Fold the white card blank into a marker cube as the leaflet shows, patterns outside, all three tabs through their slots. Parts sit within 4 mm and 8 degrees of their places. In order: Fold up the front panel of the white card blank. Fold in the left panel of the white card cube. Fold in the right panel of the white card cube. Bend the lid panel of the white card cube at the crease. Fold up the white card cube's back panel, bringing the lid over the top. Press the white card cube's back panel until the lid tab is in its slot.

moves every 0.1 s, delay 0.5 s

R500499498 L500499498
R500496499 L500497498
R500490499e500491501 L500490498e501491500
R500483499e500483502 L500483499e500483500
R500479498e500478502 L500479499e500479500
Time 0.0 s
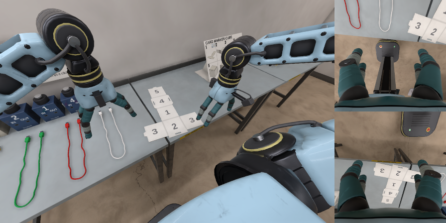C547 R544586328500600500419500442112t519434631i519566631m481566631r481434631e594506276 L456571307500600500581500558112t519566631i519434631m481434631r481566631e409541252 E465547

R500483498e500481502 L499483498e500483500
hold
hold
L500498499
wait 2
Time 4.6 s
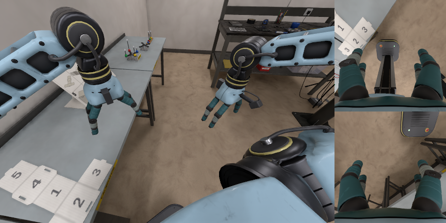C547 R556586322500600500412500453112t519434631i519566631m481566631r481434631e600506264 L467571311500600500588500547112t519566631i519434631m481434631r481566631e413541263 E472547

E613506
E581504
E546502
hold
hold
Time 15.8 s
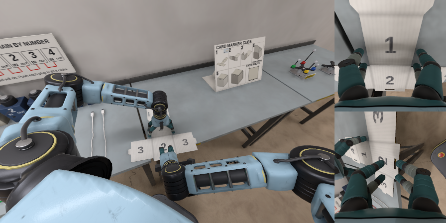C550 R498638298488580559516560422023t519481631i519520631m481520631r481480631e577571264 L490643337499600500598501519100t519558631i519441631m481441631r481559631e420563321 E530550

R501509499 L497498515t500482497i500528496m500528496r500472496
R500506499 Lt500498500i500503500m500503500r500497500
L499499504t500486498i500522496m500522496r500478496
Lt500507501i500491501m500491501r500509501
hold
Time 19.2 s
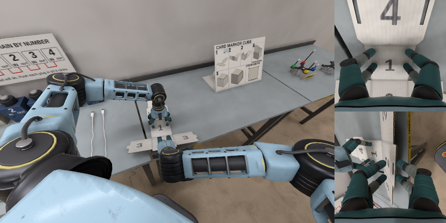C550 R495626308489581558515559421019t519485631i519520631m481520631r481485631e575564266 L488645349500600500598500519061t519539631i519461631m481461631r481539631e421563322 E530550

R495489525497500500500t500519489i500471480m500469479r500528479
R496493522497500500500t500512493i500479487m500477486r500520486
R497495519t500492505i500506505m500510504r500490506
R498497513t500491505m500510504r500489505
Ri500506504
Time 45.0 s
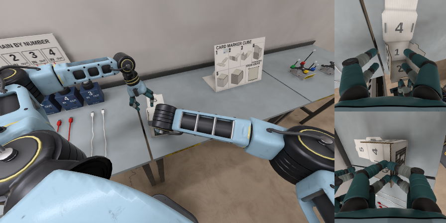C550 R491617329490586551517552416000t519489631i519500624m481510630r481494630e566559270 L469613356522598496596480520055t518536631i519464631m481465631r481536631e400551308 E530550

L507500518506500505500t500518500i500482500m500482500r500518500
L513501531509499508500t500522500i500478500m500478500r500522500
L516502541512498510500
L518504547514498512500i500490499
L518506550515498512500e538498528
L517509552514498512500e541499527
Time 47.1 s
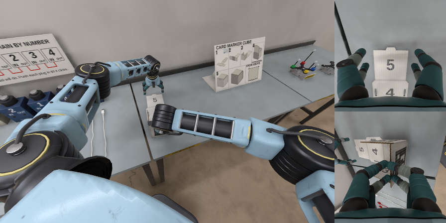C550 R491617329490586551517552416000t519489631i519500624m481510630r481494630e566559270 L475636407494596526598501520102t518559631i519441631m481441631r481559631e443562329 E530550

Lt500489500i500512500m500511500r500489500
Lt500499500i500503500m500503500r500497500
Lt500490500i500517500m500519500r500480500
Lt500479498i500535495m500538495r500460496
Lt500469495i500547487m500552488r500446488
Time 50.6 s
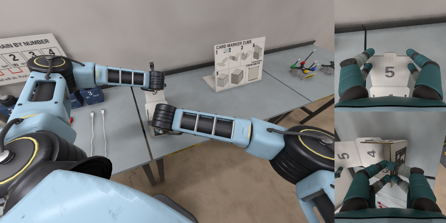C550 R491617329490586551517552416000t519489631i519500624m481510630r481494630e566559270 L479608390484563576598500521065t518541631i519459632m481450630r481549630e419550323 E530550

Lt500520500i500479500m500533503r500468503
Lt500523500i500476499m500525507r500476507
Lm500521507r500480507
Lt500508499m500517505r500484505
Lm500513504r500488504
Lt500501500m500509502r500491502
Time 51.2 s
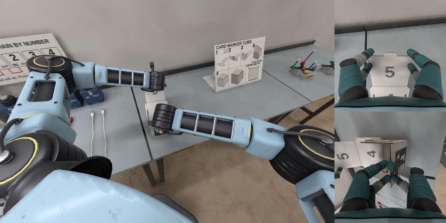C550 R491617329490586551517552416000t519489631i519500624m481510630r481494630e566559270 L479608390484563576598500521080t518549631i519452632m481450632r481550632e419550323 E530550

Li500499500m500505501r500495501
Lm500489497r500511497
L500500499m500479493r500521493
Lm500479493r500521493
Lr500515494
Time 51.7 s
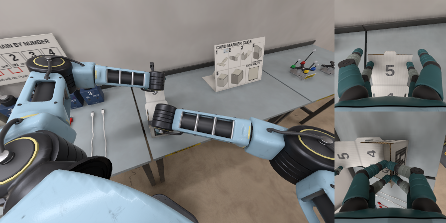C550 R491617329490586551517552416000t519489631i519500624m481510630r481494630e566559270 L479608390484563576598500521112t518566631i519435631m481456639r481544639e419550323 E530550

L499500499501499498500t500494500i500507500m500498497r500502497
L495501500501492486500t500488500i500513500m500509498r500491498
L490502500502485471500t500488500m500510499
L486503501502479460500t500489500i500512500m500511500r500489500
L485503501501475455500t500489500i500512500m500511500r500488500
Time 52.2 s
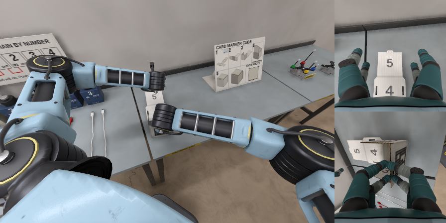C550 R491617329490586551517552416000t519489631i519500624m481510630r481494630e566559270 L479608389484563576598500521112t518566631i519434631m481438633r481562632e419550323 E530550

L485504501498473454500t500488500i500512500m500512500r500487500
L485505502496473454500t500489500i500512500m500511500r500488500
L486506503494472455500t500489500i500512500m500511500r500488500
L486507503493471455500t500488500i500512500m500511500r500488500
L488508503492471455500t500488500i500512500m500512500r500488500
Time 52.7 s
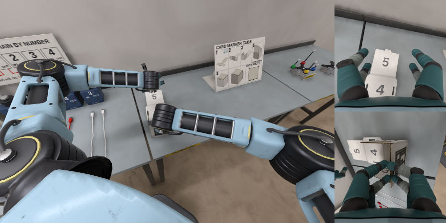C550 R491617329490586551517552416000t519489631i519500624m481510630r481494630e566559270 L475609390493565575585465539084t518550631i519450631m481449631r481551631e412552318 E530550

Ri500511506 L489510502491471455500t500488500i500512500m500512500r500488500
L490511502490471455500t500495500i500505500m500511500r500495500
L490511502489471456500t500496500i500505500m500505500r500495500
L490512503487470456500t500497499i500504499m500503499r500496499
L490512503485470457500t500491498i500512497m500510497r500488497
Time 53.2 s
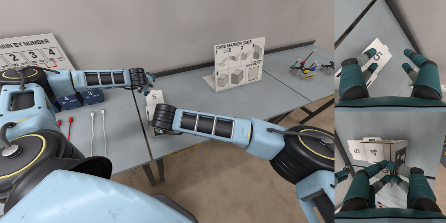C550 R491617329490586551517552416000t519489631i519500624m481510630r481494630e566559270 L470612391507571570529431566049t518532631i519467631m481465631r481533631e404554312 E530550

L490513503483470458500t500497499i500504499m500505499r500496499
L490514503482471458500t500501500i500500501m500500501r500500501
L490514503481471459500t500504501
L491515503481471459500i500497501m500497501r500503501
L491516503480471459500
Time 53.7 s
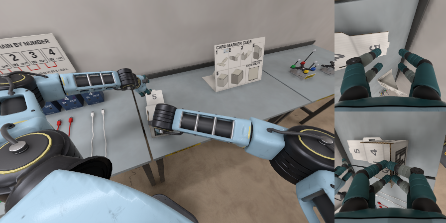C550 R492617329490586551517552416000t519489631i519500624m481510630r481494630e566559270 L467617392524572565460446574030t518523631i519476631m481476631r481524631e399555307 E530550

L491517503480471459500
L490518503478472459500
L490518504477472460500
L491518504475473462500
L491518504473475463500
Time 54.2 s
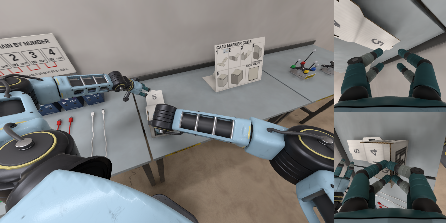C550 R492617329490586551517552416000t519489631i519500624m481510630r481494630e566559270 L463623393540570560416501555031t518524631i519476631m481476631r481524631e398555305 E530550

L492517503473477465500
L494514503475480468500
L497508503482485477500
hold
L500501500
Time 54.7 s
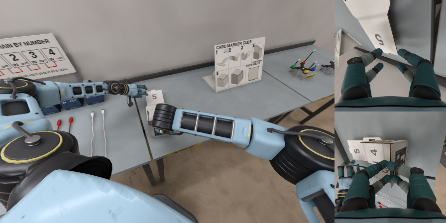C550 R492617329490586551517552416000t519489631i519500624m481510630r481494630e566559270 L460631395554563555420559512032t518524631i519476631m481476631r481524631e398558306 E530550

hold
hold
hold
hold
L505505499502502501500
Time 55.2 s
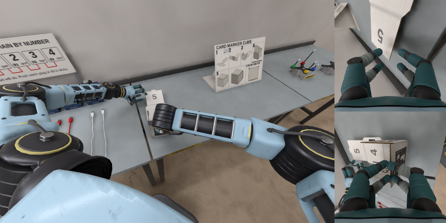C550 R492617329490586551517552416000t519489631i519500624m481510630r481494630e566559270 L458634396562559552441579482032t518524631i519476631m481476631r481524631e400561307 E530550

L511509500503503502500
L517509502
L520505503502501502500t500495500i500505500m500505500r500495500
L522502503
L522499502503502502500t500495500i500505500m500505500r500495500
L515498498509509506500t500495500i500505500m500505500r500495500
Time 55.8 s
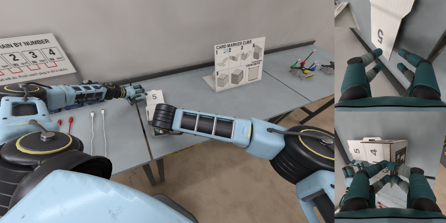C550 R492617329490586551517552416000t519489631i519500624m481510630r481494630e566559270 L460636396562558552440579484032t518524631i519476631m481476631r481524631e401562307 E530550

L507495495517516511500t500495500i500505500m500505500r500495500
L500492492523521514500t500495500i500505500m500505500r500495500
Rt500501499 L497488490527523514500t500495498i500508497m500508497r500492497
L497487490529524513500t500485493i500524488m500524488r500476488
L498487490530524513500t500477487i500536478m500534478r500465478
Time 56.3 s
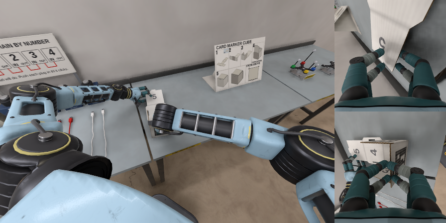C550 R492617329490586551517552416000t519489631i519500624m481510630r481494630e566559270 L467637397562558552437577489021t518518631i519481631m481481631r481519631e404565310 E530550

L500488489530524513500t500484491i500531482m500525484r500470482
L500489489531523514500t500488494i500527484m500519489r500473484
L500489487532522514500t500490495i500525487m500515493r500475487
L501489485532522515500t500491496i500523488m500512495r500476488
Rt500502500 L501490483532522515500t500492496i500521489m500509497r500478489
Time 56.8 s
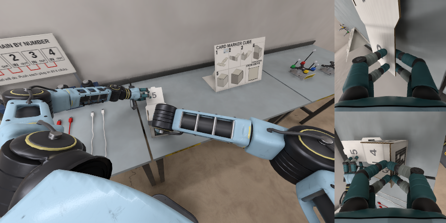C550 R492617329490586551517552416000t519488630i519500624m481510630r481494630e566559270 L467633394568551552428561535004t518507628i519487630m481495627r481512630e400565306 E530550

L502491482532522515500t500494497i500518491m500506498r500480490
L503493480533522515500t500495497i500516492m500503499r500482491
L503496479533522514500t500497498i500513494m500500501r500485493
Rt500502499i500510506 L504498478533522513500t500498499i500511495m500498502r500486494
L504499477533522512500t499499499m500497502r500488495
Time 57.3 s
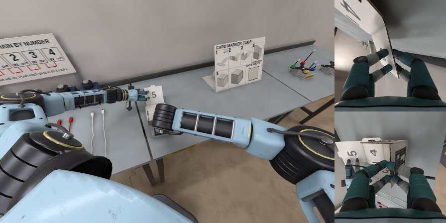C550 R492617329490586551517552416000t519488630i519500624m481510630r481494630e566559270 L468628389576542550438525574001t519506628i519490629m481498625r481512630e397565303 E530550

L504500477534521512500i500510495m500499501r500487494
L504502477535521511500i500510496r500488495
L504506477535520511500m500502500
L504510478535518510500i500513494m500505498r500488494
L504514479535517511500t501498499m500507496r500488495
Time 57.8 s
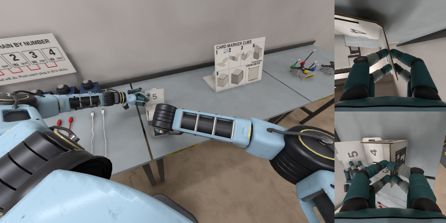C550 R492617329490586551517552416000t519489631i519500624m481510630r481494630e566559270 L469626381583535543462479590001t519506628i519490629m481496627r481511629e395564300 E530550

L504517481535515511500r500489495
L503519484533513512500t500499500i500512495m500506497
L502518487528510510500
Rt500503499 L501513491519506508500r500488495
L501507495i500510495e501504499
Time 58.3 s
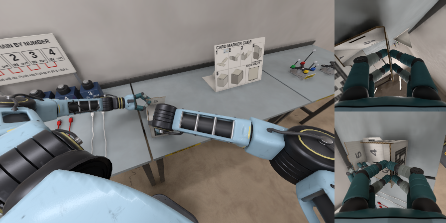C550 R492617329490586551517552416000t519489631i519500624m481510630r481494630e566559270 L471629372589529536491435576000t518506627i519489629m481495628r481510629e394566298 E530550

L500503497505501502500i500509496r500489496e501500501
Rt500502499 L500501499t500499500i500508497m500505498r500490496
Lt501500500i500507497r500491496
Li500506497m500504498
Lt500501500i500506498m500503498r500492497
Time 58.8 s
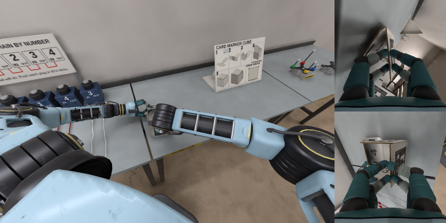C550 R492617329490586551517552416000t519489631i519500624m481510630r481494630e566559270 L472635367589528535508414550000t518506627i519491629m481495628r481510629e394571296 E530550

Li500505498r500493497
hold
L500499500499500500500i500508496m500504498r500492496
L499493504490497496500t500499500i500509496m500506498r500490496
L498485509480494492500m500505497
L497480513472491490500t500504501i500502498m500499499r500497498
L497478516469488489500t500515503i500490501m500486502r500510501
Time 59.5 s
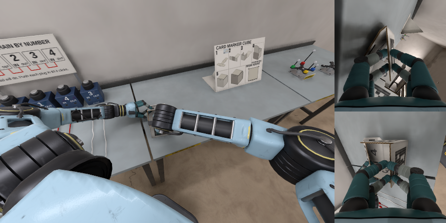C550 R492617329490586551517552416000t519489630i519500624m481510630r481494630e566560270 L472635367589528535508413548001t519507628i519490629m481494628r481510629e395571296 E530550

L497479517467486490500t500522503i500482502m500477503r500518502
L497481517467485490500i500481502m500478503r500520502
Ri500511506 L497485518468483491500t500511501i500486501r500517501
L496489518469482491500t500504500i500494500r500507500
L490493514475485493500i500498500r500502500
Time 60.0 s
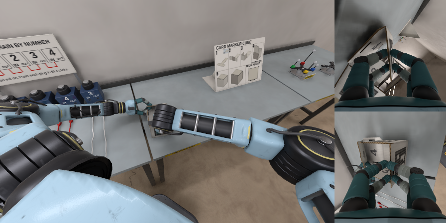C550 R492617329490586551517552416000t519489630i519500624m481510630r481494630e566560270 L471630371589529535496428569007t519511629i519488629m481492628r481511629e395567298 E530550

L482496510481488495500r500499500
L474499503488492497500
L470500499t500506500i500494500m500494500r500505500
L471502503501500500500t500509500i500491500m500491500r500508500
L475504510508503503500
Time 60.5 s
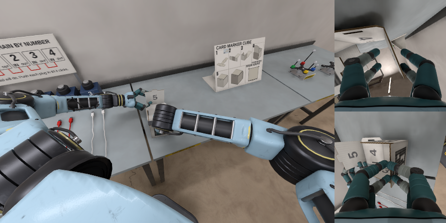C550 R492617329490586551517552416000t519489630i519500624m481510630r481494630e566559270 L470625378585534541471465589043t519529631i519471631m481471631r481531631e395562300 E530550

L482507514517507506500
L488508515525510509500
L493508513530512511500
L496507512532513511500
L497507510533514512500
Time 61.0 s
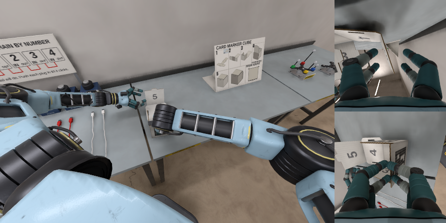C550 R492617329490586551517552416000t519489630i519500624m481510630r481494630e566559270 L459626380583535543465472590057t519537631i519464631m481464631r481536631e394558300 E530550

L498507509533514512500
L499506508533514512500
L500506507533514512500
L500506506533514512500
L501506506533514512500
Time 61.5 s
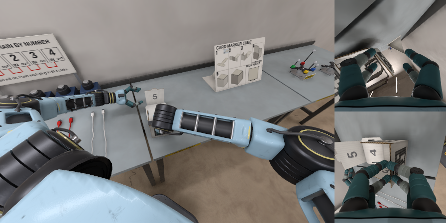C550 R492617329490586551517552416000t519489630i519500624m481510630r481494630e566559270 L455628385586531542486437576060t519538631i519462631m481462631r481538631e397569300 E530550

L501506506533514511500
L502506506531513511500
L502504504523509508500
hold
L501500500505502502500
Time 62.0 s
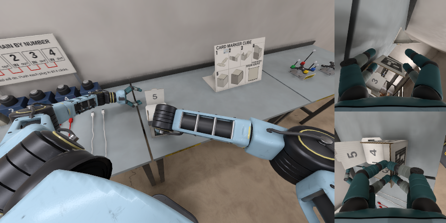C550 R492617329490586551517552416000t519489630i519500624m481510630r481494630e566559270 L455631389589527537511409540060t519538631i519462631m481462631r481538631e402578301 E530550

hold
hold
hold
L509501494500502499500t500504500i500495500m500496500r500504500
R500504500 L518503490499504499500
